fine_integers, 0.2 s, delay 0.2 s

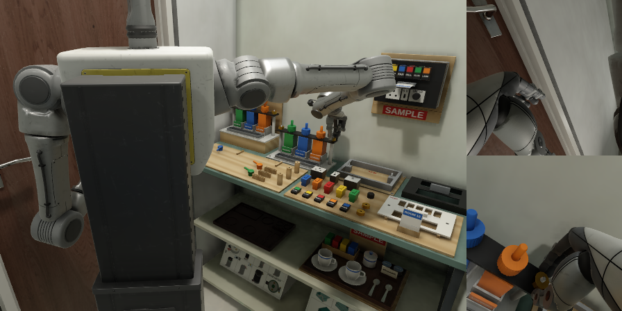R 591 -676 142, -1 0 -100, 71 -70 0, 28, tips 15 28 133, 20 74 135, 6 71 135, -11 44 66. L 203 317 441, -29 33 90, 0 -94 35, 104, tips 9 10 133, 25 -112 135, 6 -113 135, -11 -113 131. Base. Camera -701 -160 612, 92 -5 -39, -6 -100 0
59128,-67621,14241,28958,12170,-128,2839,1495,2809,13318,1989,7417,13539,640,7117,13453,-1081,4392,6649,20325,31722,44142,4370,-5400,-30083,10370,876,998,13307,2487,-11238,13487,648,-11262,13530,-1136,-11319,13131,0,0,0

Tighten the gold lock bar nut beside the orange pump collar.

59184,-67584,14194,27384,15358,19,2179,1574,3877,13100,2473,6484,13403,640,6695,13325,-1082,4302,7143,20445,31729,44119,4353,-5416,-30083,10370,876,998,13307,2487,-11238,13487,648,-11262,13530,-1136,-11319,13131,-28,-2,-6
